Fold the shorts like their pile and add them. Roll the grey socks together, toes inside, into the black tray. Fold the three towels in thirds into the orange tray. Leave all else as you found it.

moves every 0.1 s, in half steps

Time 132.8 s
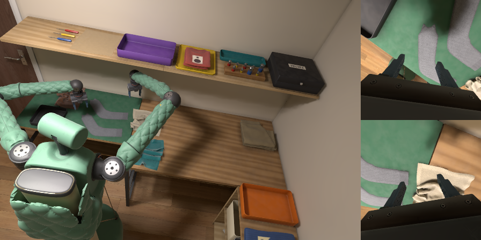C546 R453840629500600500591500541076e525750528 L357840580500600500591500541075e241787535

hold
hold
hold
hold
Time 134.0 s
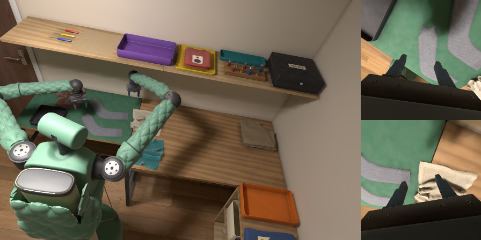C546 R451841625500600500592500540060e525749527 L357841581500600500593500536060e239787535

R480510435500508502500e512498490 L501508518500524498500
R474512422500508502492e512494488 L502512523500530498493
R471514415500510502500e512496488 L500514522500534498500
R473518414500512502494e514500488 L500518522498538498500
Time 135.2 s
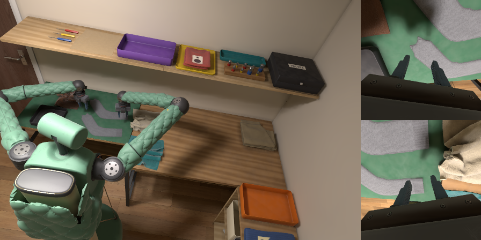C546 R436855579495600500598504518046e537750517 L356855595504600497591495458052e242796538

R489528451497510504500e499512508 L502526509500536498500
R490528455498510502500 L501524506500536498500
R491526460500510502500 L501528504498536498500
R493530462500510502500e511542508 L500530502498534498500
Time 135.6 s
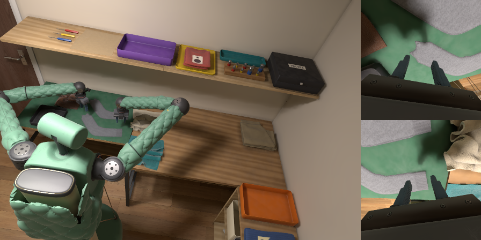C546 R434861571494600500599506511046e538751517 L356861597504600495578494438052e243798539

R496530467500510502500e519558508 L500530498500530498500
R497534471500506502500e512552510 L500532498502522500500
R499536473e502534513 L502534498502516500500
R498538477500502500500e495528515 L502538498500512500500
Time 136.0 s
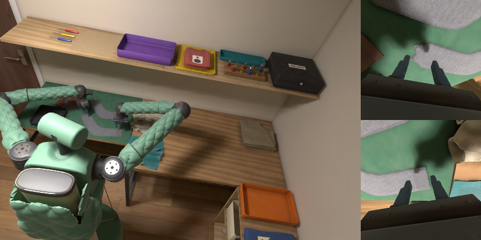C546 R433870564493600500600507506046e541760518 L357870597504600494564493424052e244801539

R497538481500504500500e491522517 L500538498500510500500
R499536486e491524517 L498534498500510498500
R500528490500502500500 L498528498500508498500
R501524494 L500524498502504500500
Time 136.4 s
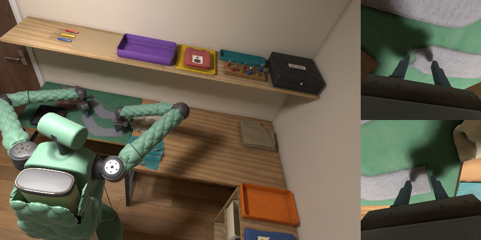C546 R432878562493600500600507504046e540763520 L356878597504600494559493420052e244805539

R501520496 L502520498
R500514498 L500514498500500500500
R500510500 L500508498
L500504498
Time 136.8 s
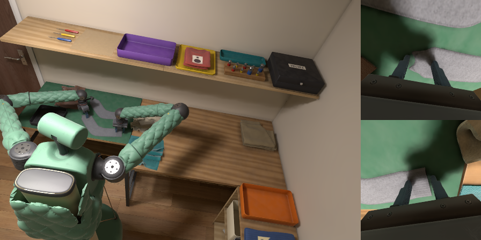C546 R432881562493600500600507504046e540766521 L356881597504600494559493420052e245807539

R500502498e503526505
Re506528503
hold
hold
hold
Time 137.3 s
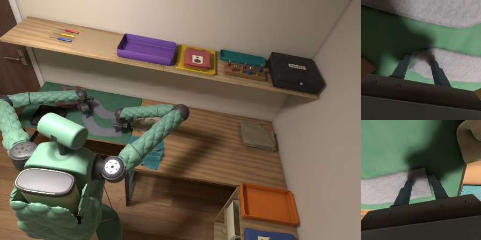C546 R432881562493600500600507504046e541768521 L356881597504600495559493419052e245807539

R492502499501500506495 L506500491494500497495
R486502497500500512500 L511500484491500492500
R480504498499500516500 L516502479487500492495
R478504498499500516495 L515504476487500492500
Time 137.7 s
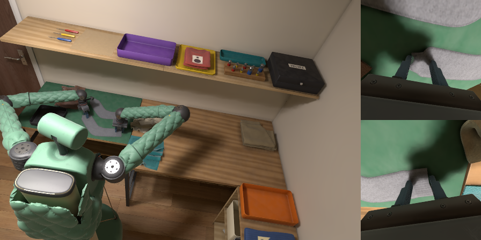C546 R431881561489599500599511504042e543770520 L357881595507599491559489420044e245808539

R482506497500500512500 L511504484491502494495
R490506498500500508495
L503506494496500497495
R494506499501500504495 L503506494
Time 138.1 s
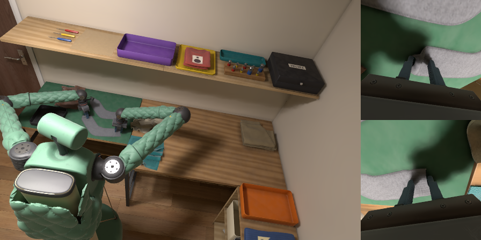C546 R429880561484599499599516503033e543771519 L359880593509599487558484420036e245809539

L503506494498500498495
R496506499499500504495
L501504496498500498495
R496506499501500504495
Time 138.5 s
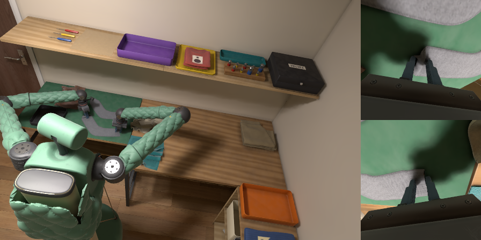C546 R429881561484599499599516503024e543771520 L359881593510599487558484420027e245809539

L501504496498500500495
R496504497502500502495
L502504498498500498495
R498504498500500502495
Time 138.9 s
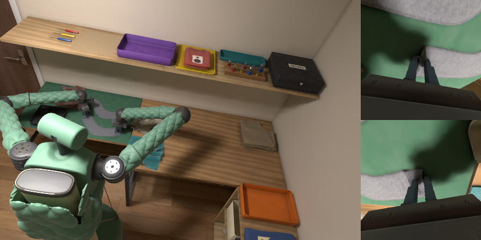C546 R429881561484599500599516503016e543771520 L359881593510599487558484421017e245809539

L500502498498500500495
R498504500500500502497
L502502498500500500496
R498502498502500502497
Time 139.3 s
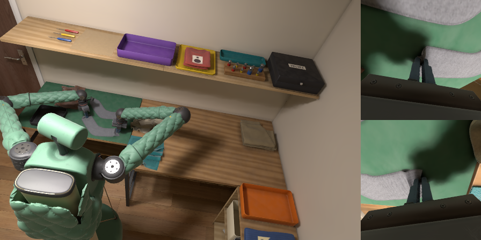C546 R429881561483599499599517503007e544772520 L359881593510599486558483421007e245809539

L500502498500500498497
R500502498
L500500498
hold
R504498499500500502500 L502496498498500500500
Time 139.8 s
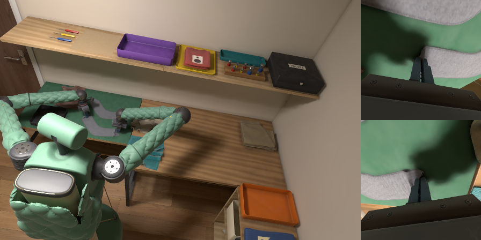C546 R428881561483598500598517503003e544772519 L359881593510599486558483421004e245809539

R508490500 L502488498
R514478501499500504500 L504474501496500497500
R520466502501500506500e522496478 L504460503495500495500e506490509
R519458506500500508500e523496474 L503456505493500495500e509486508
